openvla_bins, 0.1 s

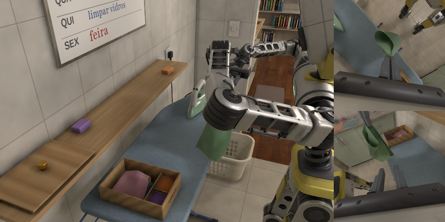R 271 -109 1204, -48 80 -35, -82 -27 50, 24. L 191 -34 1008, 10 76 64, 23 61 -76, 2. Base. Camera 1653, -2 -87 -50

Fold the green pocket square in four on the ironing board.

128 128 128 128 128 128 55 128 127 128 127 135 134 7 128 128 128
